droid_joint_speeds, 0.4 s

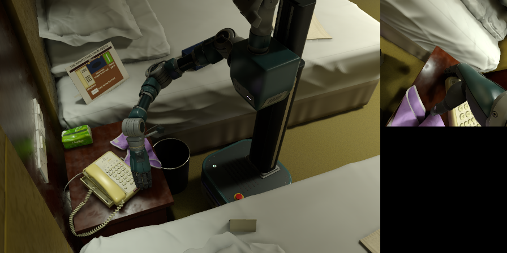R joints 53 32 -66 88 71 -68 -29, 530 -29 33, -4 -18 -98, 24 95 -19, 96, tips 15 -10 123, 21 104 125, 4 104 125, -12 108 121, -28 103 103. Torso joints 441. Base. Camera 791 814 1212, -34 -60 -72, -87 49 -1

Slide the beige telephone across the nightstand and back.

[0.02, 0.22, 0.03, -0.01, 0.26, -0.16, -0.59, 0.00, 0.000, 0.000, 0.000, 0.000, 0.000, 0.000, 0.000, 0.000, 0.000, -0.002, -0.009, 0.000, 0.000, 0.000, 0.000, 0.000, 0.000, 0.000, -0.002]
